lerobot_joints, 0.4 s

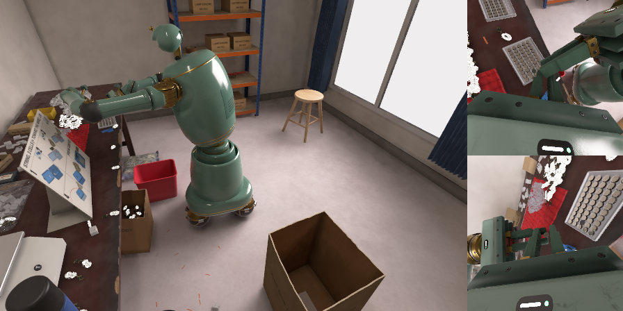R joints 89 3 -79 100 42 -82 -41, 602 161 835, 70 50 -50, 0 -70 -71, 19. L joints 112 54 -95 90 -71 74 -85, 602 183 828, 0 -69 -72, -100 0 0, 11. Torso joints 123. Base. Camera -431 1236 1450, 20 -78 -59, -97 -24 0
{"right_j1.pos": 88.7, "right_j2.pos": 2.7, "right_j3.pos": -78.8, "right_j4.pos": 99.6, "right_j5.pos": 42.2, "right_j6.pos": -82.1, "right_j7.pos": -40.6, "right_grip.pos": 17, "left_j1.pos": 111.9, "left_j2.pos": 53.6, "left_j3.pos": -94.9, "left_j4.pos": 90.5, "left_j5.pos": -71.4, "left_j6.pos": 73.6, "left_j7.pos": -84.6, "left_grip.pos": 10, "t1.pos": 123.2, "forward.pos": 0.0, "left.pos": 0.0, "turn_left.pos": 0.0}

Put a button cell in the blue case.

{"right_j1.pos": 89.2, "right_j2.pos": 4.0, "right_j3.pos": -78.0, "right_j4.pos": 101.3, "right_j5.pos": 43.6, "right_j6.pos": -83.2, "right_j7.pos": -40.7, "right_grip.pos": 17, "left_j1.pos": 111.9, "left_j2.pos": 53.6, "left_j3.pos": -94.9, "left_j4.pos": 90.4, "left_j5.pos": -71.3, "left_j6.pos": 73.9, "left_j7.pos": -84.8, "left_grip.pos": 8, "t1.pos": 123.2, "forward.pos": 0.0, "left.pos": -0.1, "turn_left.pos": 0.0}
